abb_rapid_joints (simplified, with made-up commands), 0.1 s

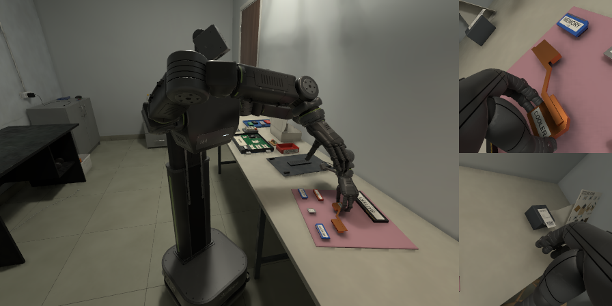R joints 121 12 -110 89 -96 69 -102, 568 25 317, 0 0 -100, 100 0 0, 81, tips 13 -10 103, 18 89 104, 3 90 105, -11 90 102, -24 88 86. L joints 78 59 -104 82 107 -31 -33, 566 298 34, 0 0 -100, -73 68 0, 38, tips 12 -14 104, 20 -65 105, 5 -65 105, -8 -34 52, -17 -33 46. Torso joints 722. Base. Camera 764 -510 572, -67 62 -41, 68 74 1
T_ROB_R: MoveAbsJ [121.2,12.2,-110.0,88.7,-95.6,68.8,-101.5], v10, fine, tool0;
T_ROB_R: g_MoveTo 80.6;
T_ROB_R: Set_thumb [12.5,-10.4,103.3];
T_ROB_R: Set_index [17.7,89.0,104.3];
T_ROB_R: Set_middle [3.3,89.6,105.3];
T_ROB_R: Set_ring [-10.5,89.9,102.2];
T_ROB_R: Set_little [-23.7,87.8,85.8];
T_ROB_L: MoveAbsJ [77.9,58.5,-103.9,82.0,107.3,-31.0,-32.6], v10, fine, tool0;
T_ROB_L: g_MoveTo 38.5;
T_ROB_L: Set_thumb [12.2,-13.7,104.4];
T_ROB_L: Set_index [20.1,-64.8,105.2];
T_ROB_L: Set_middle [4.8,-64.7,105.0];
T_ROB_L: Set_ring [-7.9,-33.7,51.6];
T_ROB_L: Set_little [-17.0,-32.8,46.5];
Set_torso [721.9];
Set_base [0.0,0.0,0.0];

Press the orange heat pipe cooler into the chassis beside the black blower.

T_ROB_L: MoveAbsJ [83.7,60.3,-106.0,85.2,107.0,-33.8,-29.7], v300, fine, tool0;
T_ROB_L: g_MoveTo 23.7;
T_ROB_L: Set_thumb [13.8,-38.0,98.3];
T_ROB_L: Set_index [19.0,-51.6,102.5];
T_ROB_L: Set_middle [4.4,-51.6,101.4];
T_ROB_L: Set_ring [-7.9,-33.7,49.8];
T_ROB_L: Set_little [-17.1,-32.9,44.7];
